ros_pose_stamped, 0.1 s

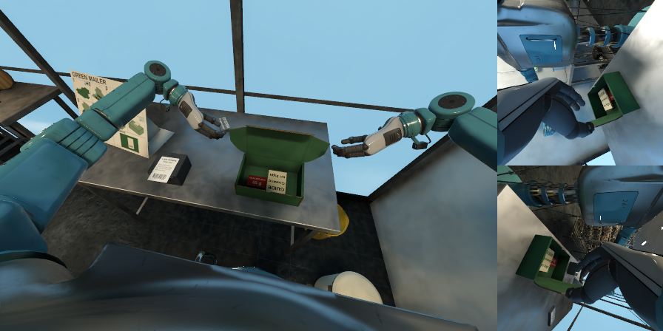R 510 -199 227, 42 63 -65, -82 57 2, 38, tips 15 20 125, 21 73 126, 4 73 126. L 520 196 221, 38 -65 -66, 87 48 2, 37, tips 15 -21 124, 21 -73 125, 4 -73 125. Base. Head 11 53. Camera 111 14 596, 59 11 -80, 19 -98 0
right_pose: {position: {x: 0.5101, y: -0.1987, z: 0.2269}, orientation: {x: -0.415, y: 0.809, z: 0.201, w: 0.364}}
right_gripper: {position: 0.0376}
right_thumb: {thumb_x: 0.0153, thumb_y: 0.0203, thumb_z: 0.1245}
right_index: {index_x: 0.0215, index_y: 0.0728, index_z: 0.1258}
right_middle: {middle_x: 0.0036, middle_y: 0.0729, middle_z: 0.1256}
left_pose: {position: {x: 0.5202, y: 0.1962, z: 0.2214}, orientation: {x: 0.467, y: 0.783, z: -0.200, w: 0.359}}
left_gripper: {position: 0.0374}
left_thumb: {thumb_x: 0.0154, thumb_y: -0.0208, thumb_z: 0.1239}
left_index: {index_x: 0.0215, index_y: -0.0731, index_z: 0.1250}
left_middle: {middle_x: 0.0044, middle_y: -0.0734, middle_z: 0.1252}
base: {forward: 0.0000, left: 0.0000, turn_left: 0.000}
head: {pan: 0.191, tilt: 0.927}

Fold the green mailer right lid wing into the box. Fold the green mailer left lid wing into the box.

right_pose: {position: {x: 0.5117, y: -0.2033, z: 0.2228}, orientation: {x: -0.452, y: 0.791, z: 0.195, w: 0.363}}
right_gripper: {position: 0.0375}
right_thumb: {thumb_x: 0.0153, thumb_y: 0.0204, thumb_z: 0.1245}
right_index: {index_x: 0.0215, index_y: 0.0729, index_z: 0.1258}
left_pose: {position: {x: 0.5201, y: 0.1963, z: 0.2216}, orientation: {x: 0.467, y: 0.783, z: -0.201, w: 0.360}}
left_gripper: {position: 0.0378}
left_thumb: {thumb_x: 0.0150, thumb_y: -0.0202, thumb_z: 0.1242}
left_index: {index_x: 0.0214, index_y: -0.0737, index_z: 0.1256}
left_middle: {middle_x: 0.0044, middle_y: -0.0734, middle_z: 0.1251}
base: {forward: 0.0001, left: 0.0001, turn_left: 0.000}
